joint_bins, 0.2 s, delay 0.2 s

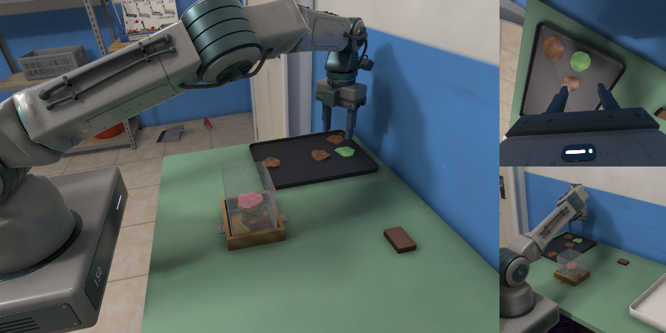R joints 2 70 55 53 -52 77 11, 705 223 87, 0 0 -100, 49 -87 0, 57. Torso joints 503. Base. Camera 389 -451 451, 11 84 -53, 98 -18 -9

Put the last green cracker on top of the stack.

120 138 125 111 128 128 122 133 128 128 128 128
